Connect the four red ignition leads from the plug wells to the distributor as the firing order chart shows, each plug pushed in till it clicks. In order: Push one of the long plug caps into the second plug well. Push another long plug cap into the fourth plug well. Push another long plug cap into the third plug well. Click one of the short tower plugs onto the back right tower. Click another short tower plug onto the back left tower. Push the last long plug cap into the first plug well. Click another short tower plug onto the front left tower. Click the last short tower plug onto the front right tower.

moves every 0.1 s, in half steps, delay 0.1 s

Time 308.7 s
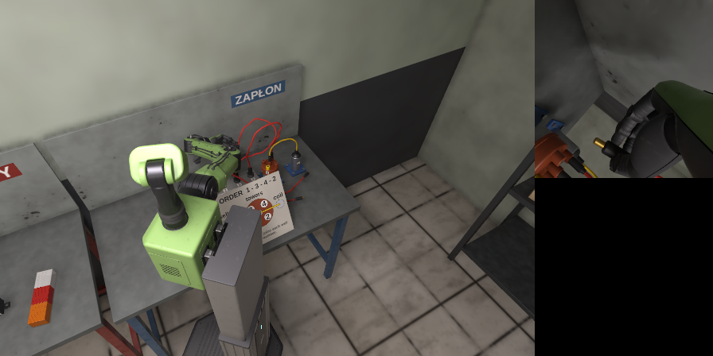C548 R465787556597518481513526596009t515534625i524558625m506558625r490543556e463746493

R564498508499522494500
R564496508501522496500
R562494505501520496500
R560496503503518496500
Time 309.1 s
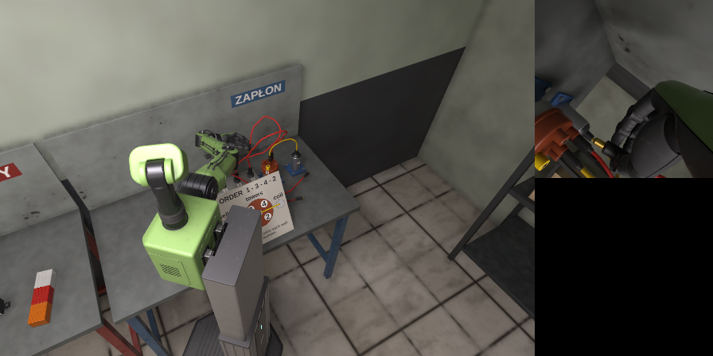C548 R479787557592513463532526591009t515534625i524558625m506558625r490543556e461745494

R555496500502518498500t503518493i498491496
R545496497502516498500
R533496497502510498500
R525498498502508498500
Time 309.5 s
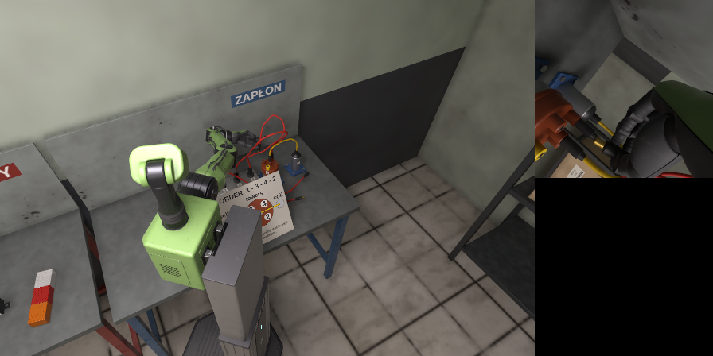C548 R491786556587512451545524586009t515534624i524558625m506558625r490543556e459743495

R512498498
hold
hold
R500500500
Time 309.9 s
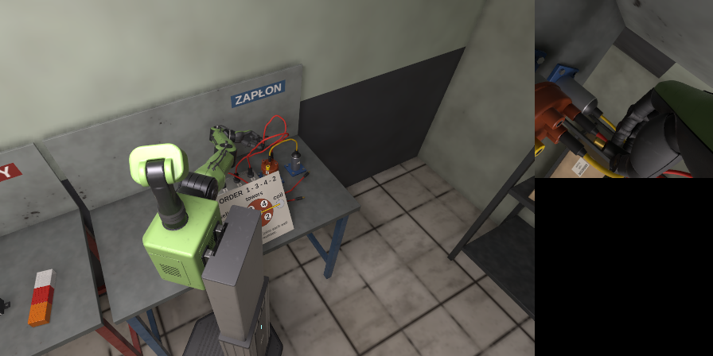C548 R494785556585512448548523585009t515534624i524558625m506558625r490543556e459743496

hold
hold
R501506496507498495500
R501514492514494490500
R504522484518490489500
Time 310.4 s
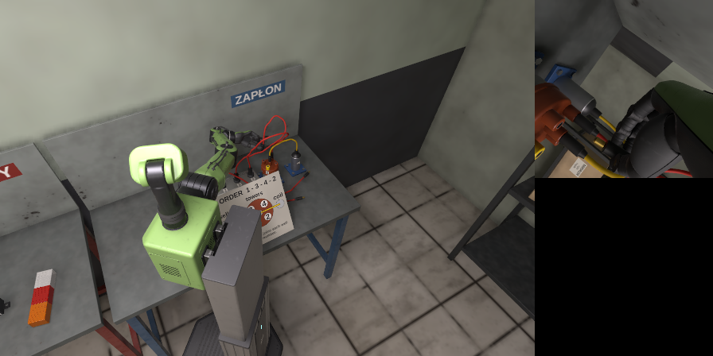C548 R494786556586512450547519586009t515534624i524558625m506558625r490543556e460743495

R507528481520488489500
R507530481515488492500
R507528483509490495500
R504522488504492499500
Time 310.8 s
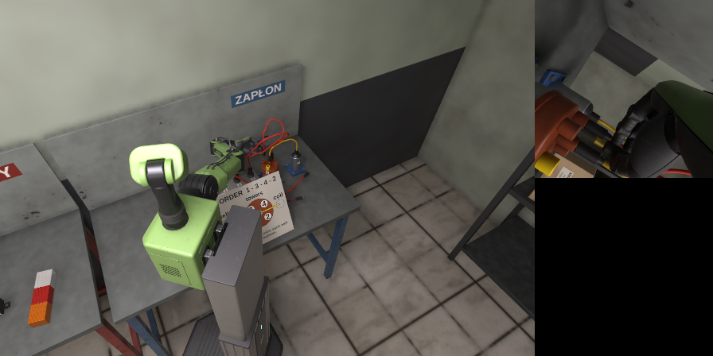C548 R496792552591511459540505591009t515534624i524558625m506558625r490543556e467747492

R503516496502494500500
R500508500
hold
hold
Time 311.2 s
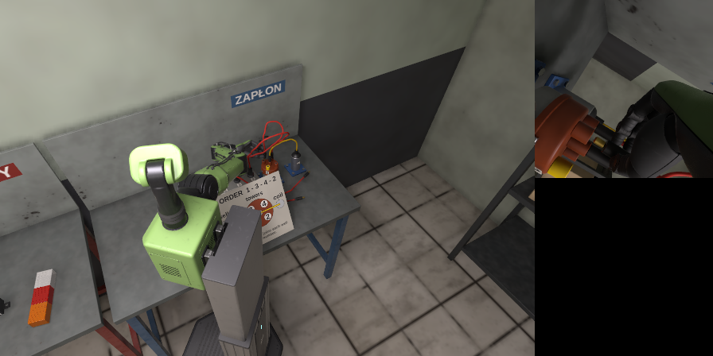C548 R496795551592511463537504593009t515534624i524558625m506558625r490543556e469748490

hold
R498504498502496500500
R496508497502494500500
R496510497500494502500
R498512500
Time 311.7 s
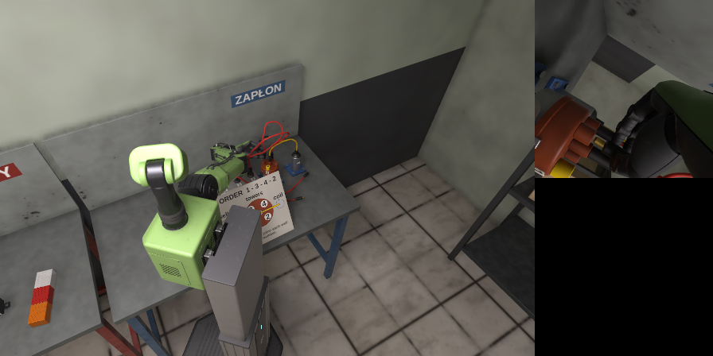C548 R496796551593512465535503594009t515534624i524558625m506558625r490543556e470748490

R500512500500496502500
R500510500500496502500
R500510498
hold
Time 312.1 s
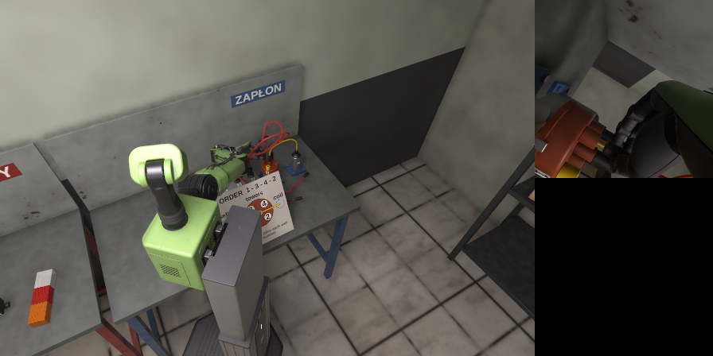C548 R496798551594513468532504595009t514534624i524558625m506558625r490543556e471749489

hold
R502506500t504518495m499492497
R500506500t505524491i498488495m499489495
R498508500500496502500t507535483i497482492m499483491
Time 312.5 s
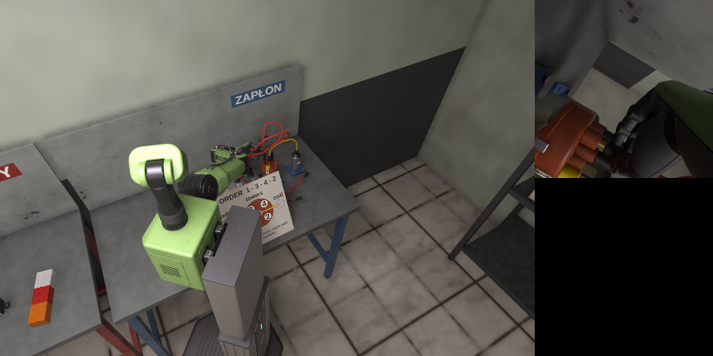C548 R496798551594513468531504595009t514534624i523558625m506558625r490543556e471749489

R498510500500494502500t507537482
R500508500t507537481i496482492
R502508498
R502510500498496500500
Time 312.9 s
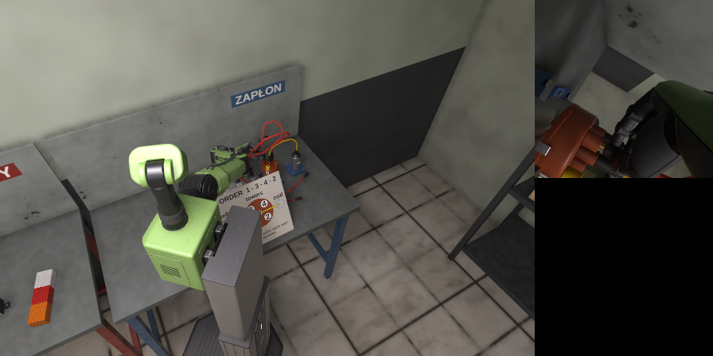C548 R495799552595513471529504596007t514535624i524557624m505557625r490543556e472749489

R502510502498494500500i499481492
R502510500500496502500
R500512498500498502500
R505514495t509537481i493489495m501483491
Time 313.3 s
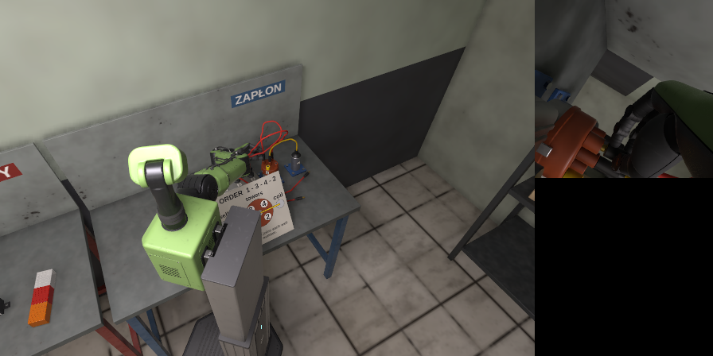C548 R494799552595514474526504596006t513535624i528553624m504557625r490543556e473749489

R509512495t509533484i493490496m501484492
R516508498500498500500t503517491m500491496
R514506498500496500500t499486507i499508504m501507505r500499502
R509506495500496500500t500488507i500503503m503507506r500497510
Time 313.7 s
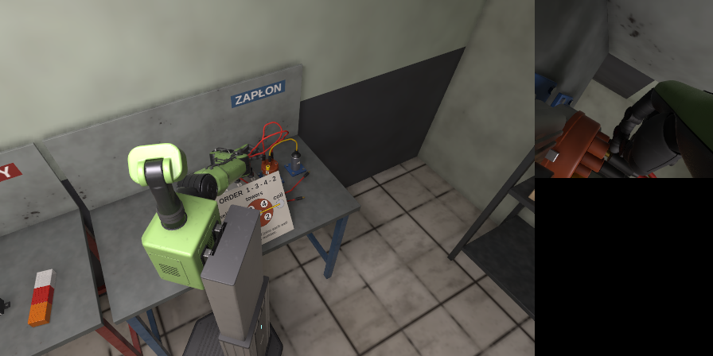C548 R494801552596514476524505597000t515555617i524549622m504545619r490543556e473749488

Ri500501503m502506507
Rt499490505
R502500500500500500500t499493503i498497499m501508506
Rt499497501i498495497m501508504r500501499
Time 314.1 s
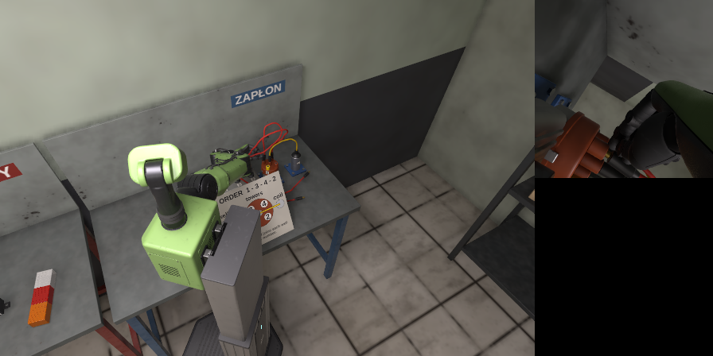C548 R494801552596514477522505597000t517551621i525553627m505543620r490540566e474749488

Rt498498500i498495498m500507504r500501498
Rt498499499m500506504r500500497
Ri499495499r500500498
Rt498496500i499497499m500507505r500500497
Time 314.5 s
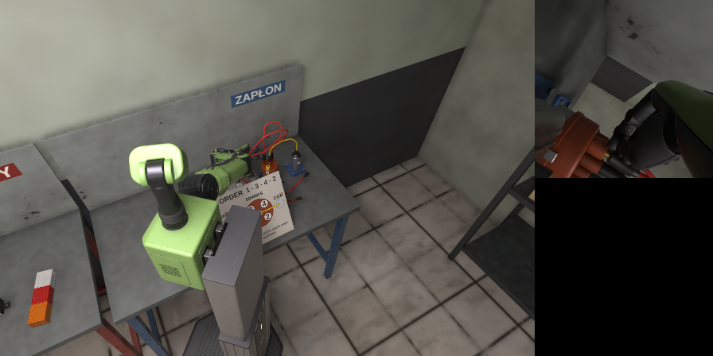C548 R494801552596514477522505597000t516552620i525552626m505544619r490541564e474749488

R502500498t497494501i500499500m500509506
R500498498500500500500t497487502i501505501m500514506r500500501
R500498500t496482503i501509502m499517507r500500504
Rt496473503i501517501m499520506
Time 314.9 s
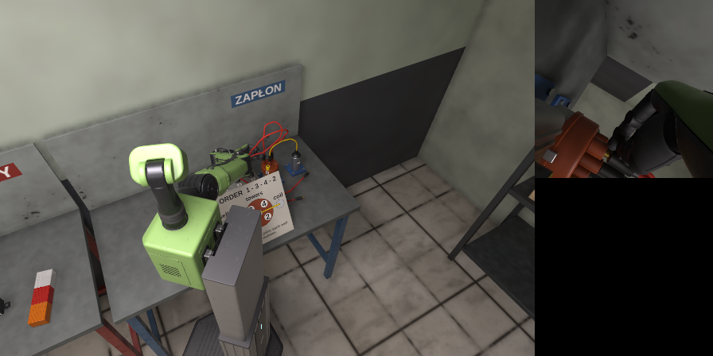C548 R494801552596514477522505597000t516551619i526553626m505543619r490541562e474749488

Ri501515501m499518505r500500503
Rt498478503i500512500m501511501
R505500497t500489502i498502499
R502500498t501498501
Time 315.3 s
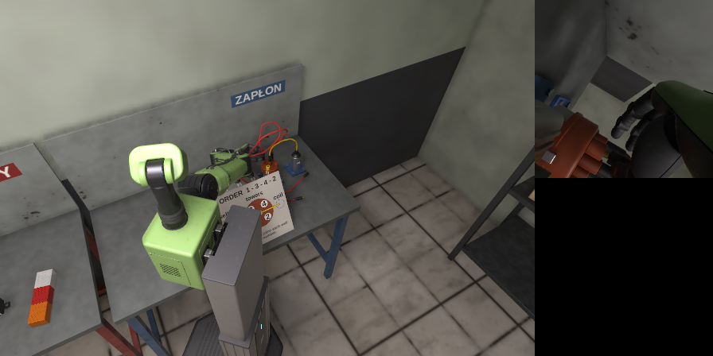C548 R494801552596514477522505597027t513525622i527570628m504564625r490541566e474749488

R500498500t501503501
R500494498502500498500i499499499
R503490494505502497500
R507488491505504495500t501502500
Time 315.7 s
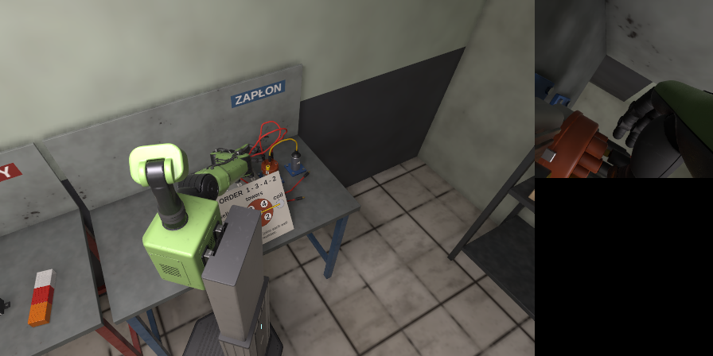C548 R494800552596514477522504597029t514524624i525568626m505568625r490541566e474749488

R509488493505506495500i499499500m501500500
R509490495503508496500
R506494499500506498500t501501501
R502496498
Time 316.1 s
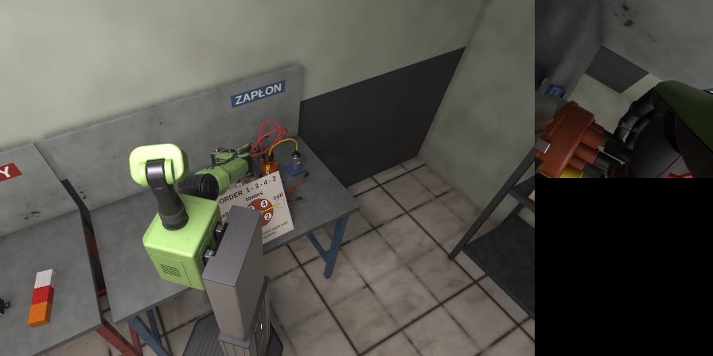C548 R496798551596512473527500596027t515526624i523567626m506568625r490541566e474748489

R502498498500502500500
hold
Rt500506500i500493500m500495500
hold
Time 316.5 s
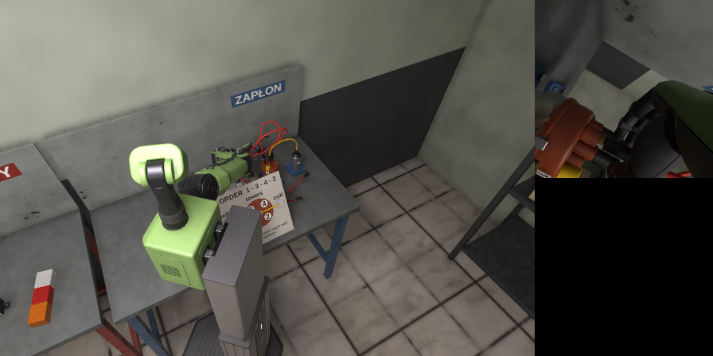C548 R497797551595511472528500596026t515526625i523567626m506568625r490541566e474748489

Rt500506500i500493500m500495500
Rt500506500i500492500m500494500
Rt500505500i500493500m500495500
Rt500506500i500492499m500494500
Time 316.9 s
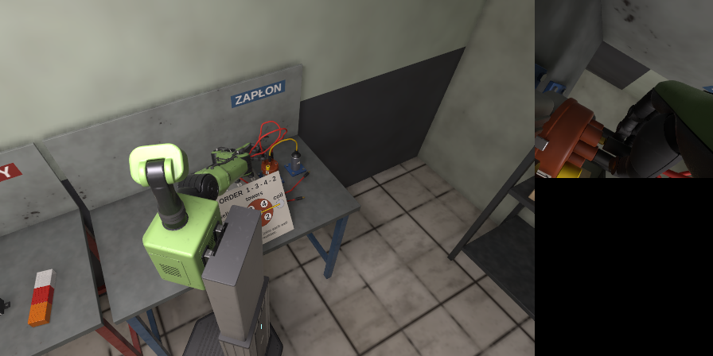C548 R497798551595511472528500596011t515533625i524558627m506561626r490541566e474748489

Rt500500499i500498498m500494499
Rt500500499m500494500
Rm500494500
Rt500507498i499495499m500500499
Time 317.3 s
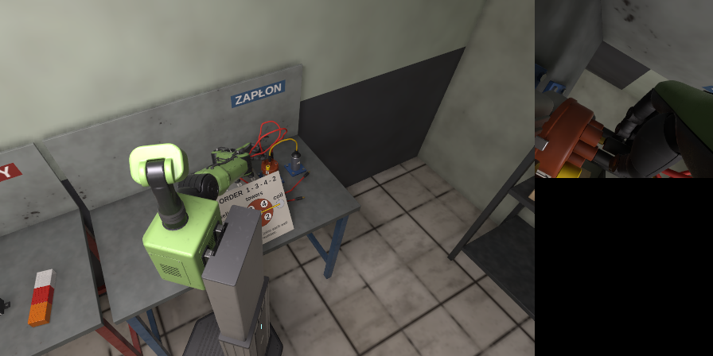C548 R497798551595511472528500596008t515533625i524557626m506554626r490541566e474748489

Rt501514496i498492498m500498497r500500498
Rt502520494i498488497m499496496r500500497
Rt502520493i498487495m499493496
R496500499t502518494m499492496r500500497
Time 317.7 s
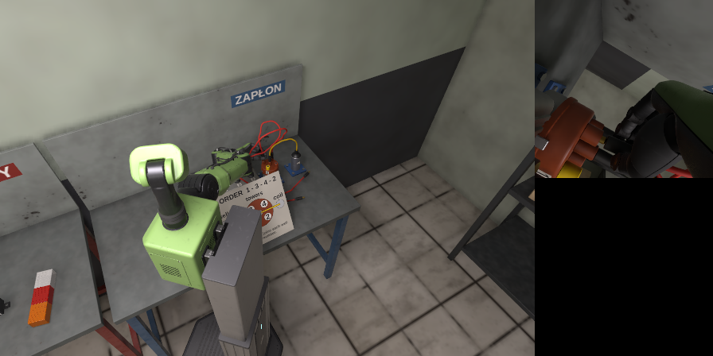C548 R497798550595511472528500596004t515537624i524557626m507554625r490541565e474748489

Ri497487495r500500497
hold
Rr500500497
R494500499
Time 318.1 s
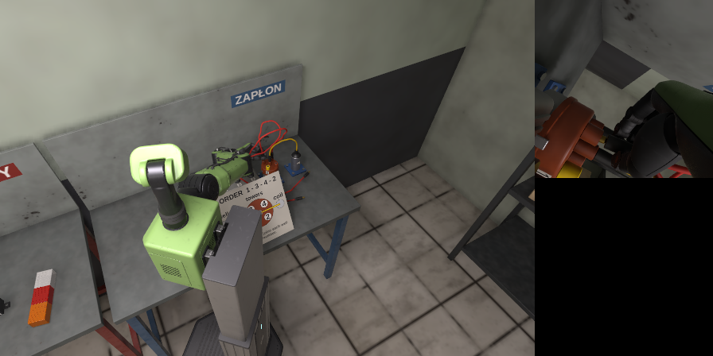C548 R497798550595511472528500596002t515538624i525556626m506553624r490541561e474748489

hold
R496500499t501509497i498493497m500496498
R498500500t500501500i500499500m500499500r500500501
R500500500500500500500t500499500i500501500m500501500
Rt500498500i500503500m500503500
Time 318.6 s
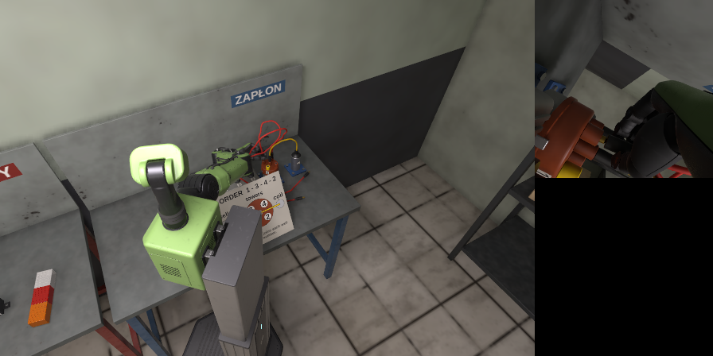C548 R497798550595511472528500596004t515537624i525557626m506554625r490541559e474748489

R502500498t500497499i500503499m500504499
Rt500493500i500508500m500508500r500500502
Rt501491500i499508499m500510500r500500504
Rt500494501m500508501r500500504
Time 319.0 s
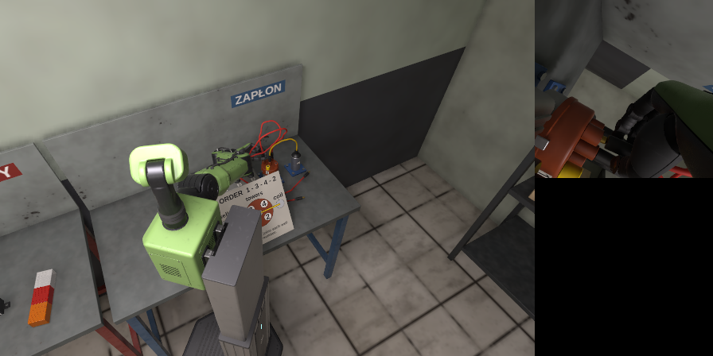C548 R497798550595511472528500596018t515530624i525565626m506562625r490541562e474748489

Ri499502499r500500504
Ri499500500
R498500500
R494498501
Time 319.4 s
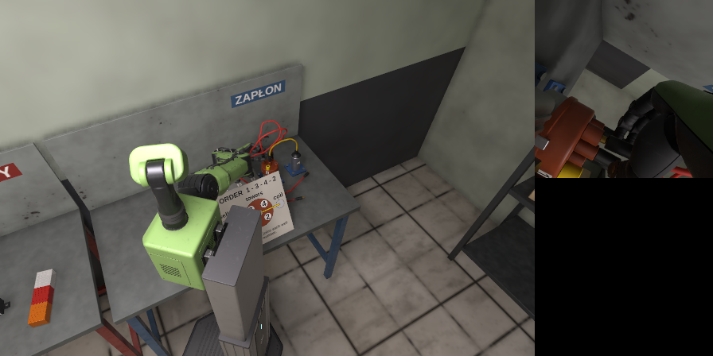C548 R497798550595511472528500596024t515527625i524566625m506566625r490541566e474748489

R492498501500498502500
R491498503
R494498501500498500500
hold
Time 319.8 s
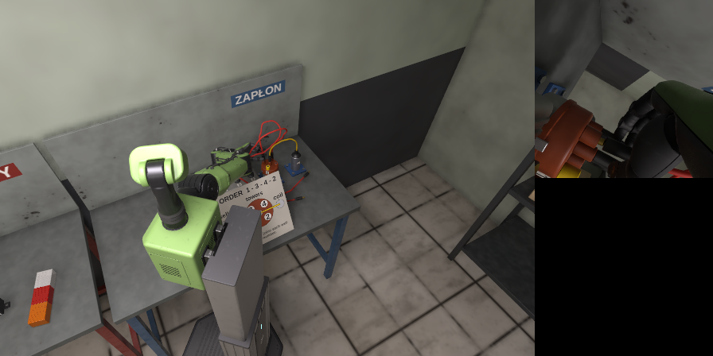C548 R496797551595512473527500596024t514527625i524566625m506566625r490541566e474748489

hold
R500500500500500500500
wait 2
R498500500
R498502500500498500500t501507499i500496500m500495500
hold
R500500500500500500500t500506500i500496500m500495500
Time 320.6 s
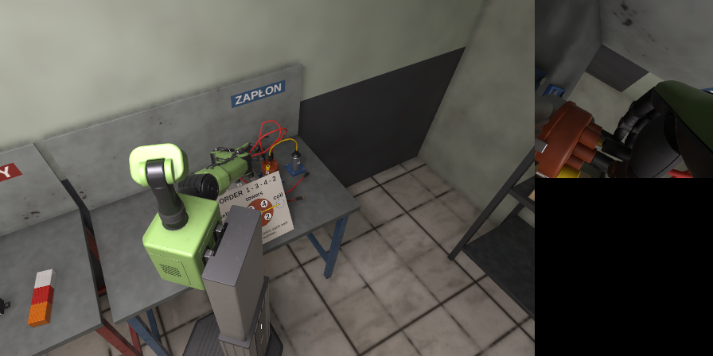C548 R495798551596512474526501597019t515530624i524565625m506564625r490541566e474748489

Rt500504500i500495500m500495500
Rt500498500m500495500
Ri500495500m500499500
Rt500505499i500499500m500498499
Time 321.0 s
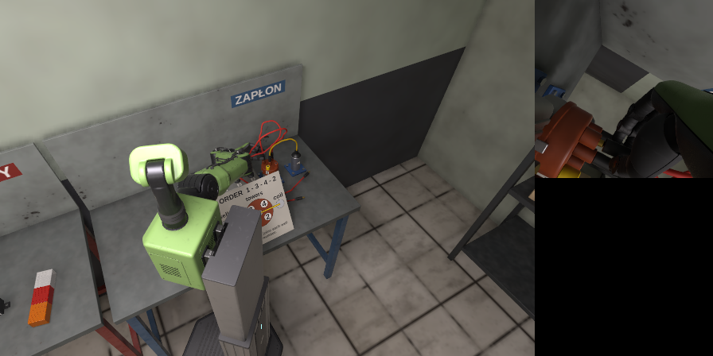C548 R495798551596512474526501596012t515533625i524561626m506560626r490541566e474748489

Rt501515496i499497499m500497498r500500498
Rt502521493i499494497m499492496r500500497
Rt502520493i498492497m499491496
Rr500500497
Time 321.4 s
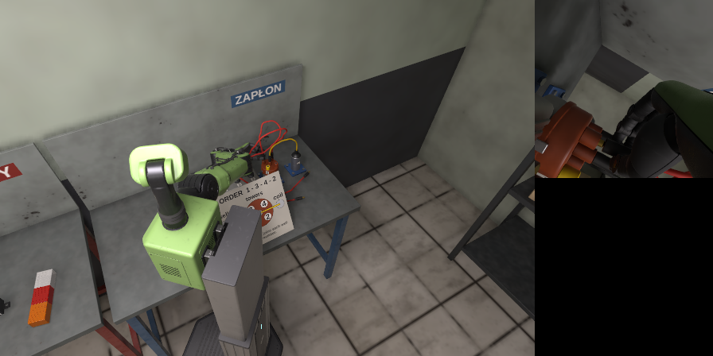C548 R495798551596512474526501596010t515535624i524560625m506559625r490541563e474748489

Rt502518494r500500497
Rm500491496
Ri499492497r500501497
hold
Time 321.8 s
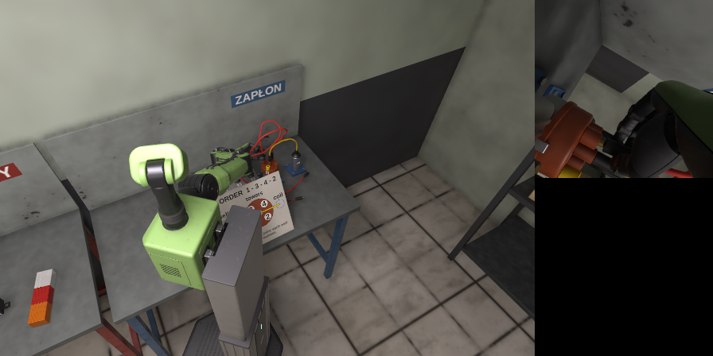C548 R495798551596512474526501596010t515535624i523560625m506559625r490541561e474748489

hold
Rr500501497
hold
R498498500
hold
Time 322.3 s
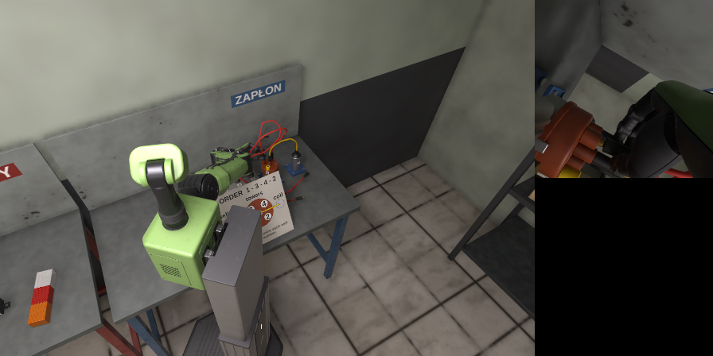C548 R495798551596512474526501596009t515535624i523560625m506559625r490542557e474748489

R498498500
hold
hold
R498498500500502500500t503526489i498487495m499487493
R500500498502506502500t505536482i497482492m499482490
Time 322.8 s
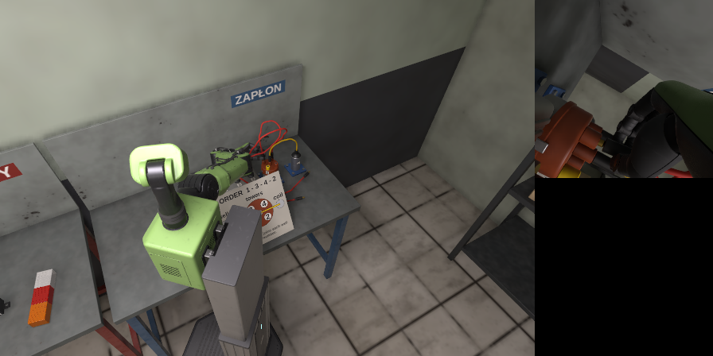C548 R495798551596512474526501596009t515535624i523560625m506559625r490542556e474748489

R500502498504508503500t505537481r500501500
R501504496502506502500
R503506496m495482491
R502506498500498500500
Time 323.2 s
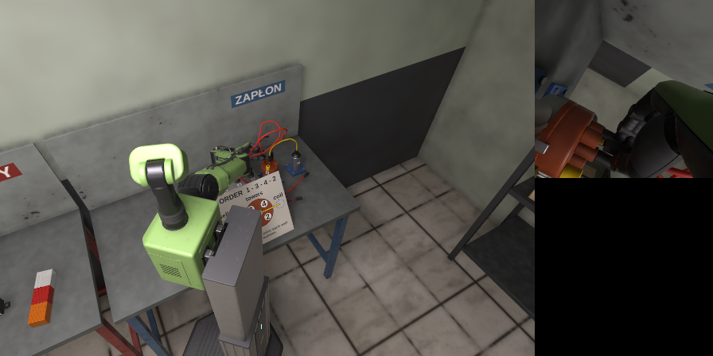C548 R496798551594514469531500595008t515536624i523559625m510558624r490543556e473749489

R500508500500496502500
R498508500500496502500
R496508497500496502500
R499510496
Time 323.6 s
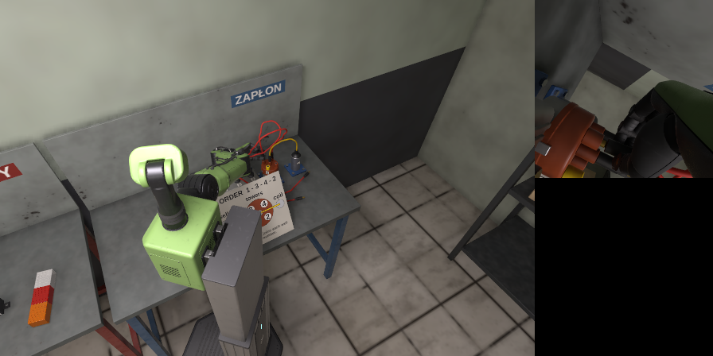C548 R496798551595514472529499596008t513536624i522559625m507559625r490543556e473749489

R501512496
R500514498498496502500
R500516498498494502500
R498516498498494502500t509535482m498481490
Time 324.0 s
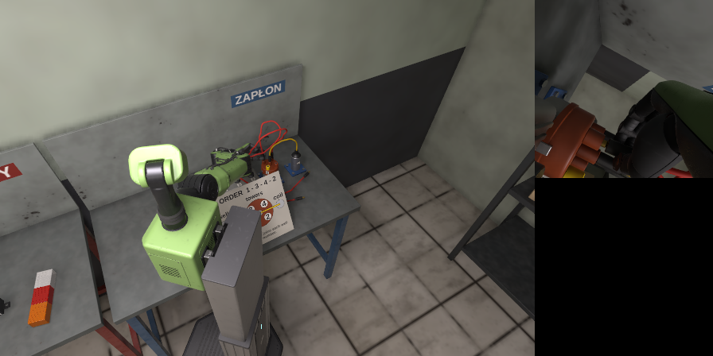C548 R496799551595514474527499596008t512536624i522559625m506559625r490543556e474748489

R498518498
R499520496t508536481m497482490
R499522496498498502500
R501522496498496502500
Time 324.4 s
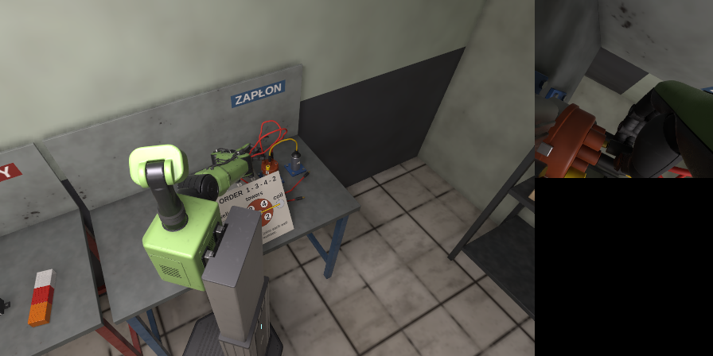C548 R496799551596515475525499597008t510537623i522560625m507559625r490543556e475748488

R500518498498494502500
R498518500497494504500
R496518497
R499520496
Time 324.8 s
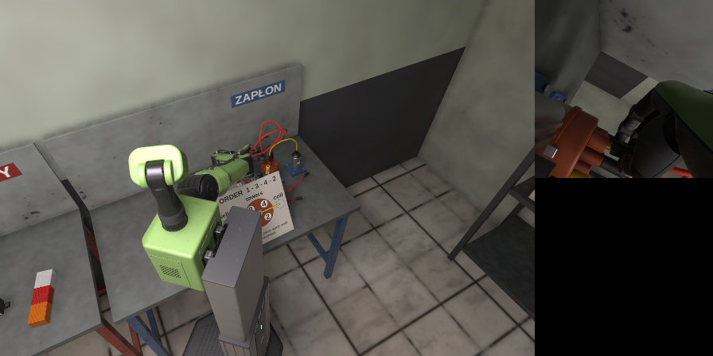C548 R496800551596515479522499598008t507537623i522560625m503560625r490543556e476748488

R501522496496498501500
R502522498495496503500
R502524498495494503500
R498524500
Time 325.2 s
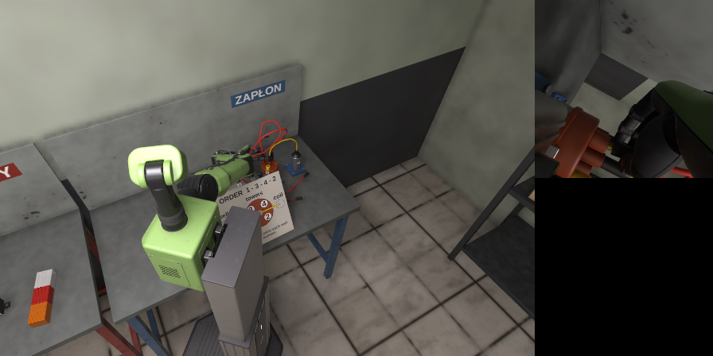C548 R496800551597515480520499598007t506537622i522560625m503560625r490543556e476748488

R498526500497496504500
R499526496
R499524496495498503500
R500520500
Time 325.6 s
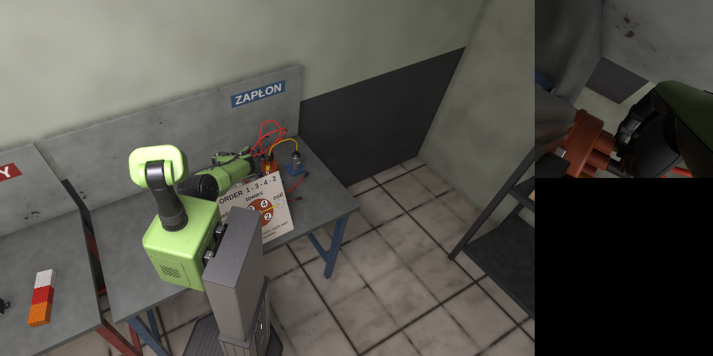C548 R496802550597516482518499598007t505538622i522559625m503560625r490543556e477748487

R502520498495498503500
hold
hold
R500514498498500502500t511527489i499486495m502485492
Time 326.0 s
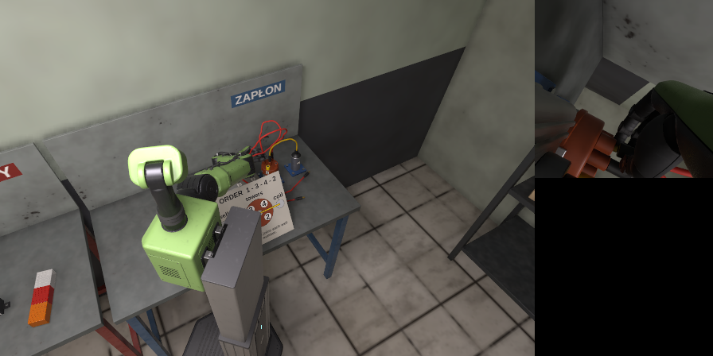C548 R496802550597516482518500598007t505537622i522559624m503560625r490543556e477748487

R499506496500500500500t504510498i500495499m501495498
Rt500499500i500501500m500501500
Rt500498500i499502500m499502500
Rt501497500i500503500m499503500
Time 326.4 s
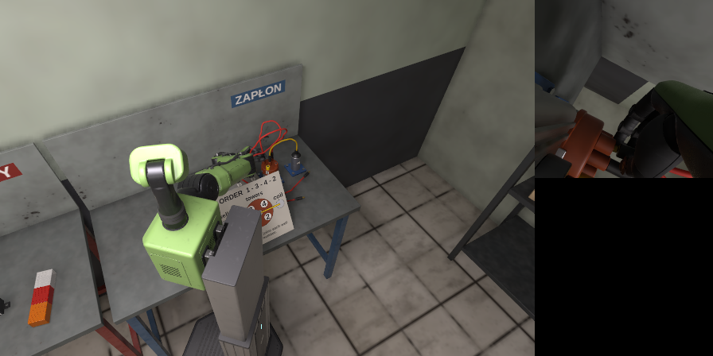C548 R496802550597516482518499598010t504536623i522561625m503561626r490543556e478748487

R501504496498500500500t501497500i500504500m499503500
R500502498t505492501i501506500m502505499r500498504
Rt507494501i502506500m503503499r500499505
Rt508495501m503501499r500499505
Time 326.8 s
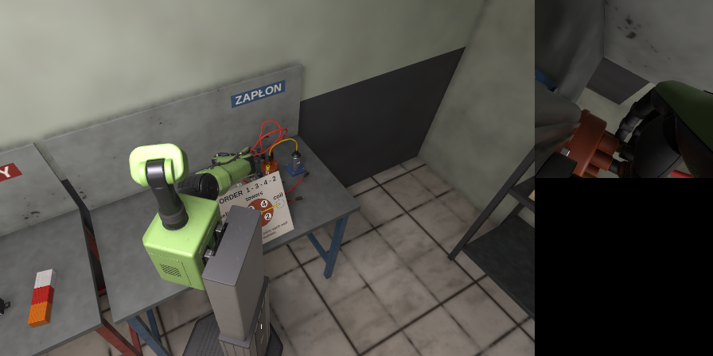C548 R496803550597516482518500598023t508529623i522568625m504567625r490542559e478748487

R500498500t506498501i501499500m502500500r500499505
R500492502500502498500i500497500r500499505
R500486502500504498500m501500500r500499504
R497480504501506496500i500498500
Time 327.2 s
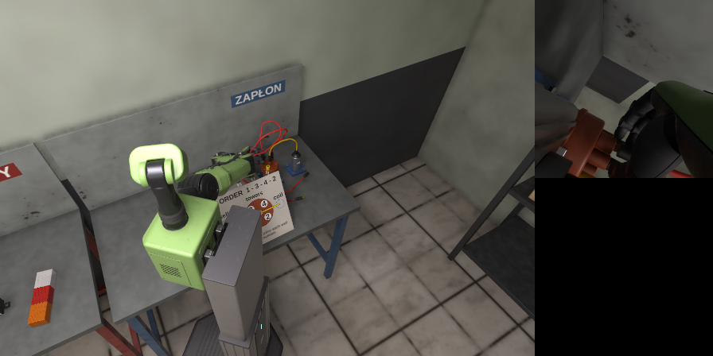C548 R496802550597515481519500598025t514527624i523567625m505567625r490541564e478748487

R497476504501506494500
R497474504501506494500
R497474504501506494500t501500500
R497474504503506496500
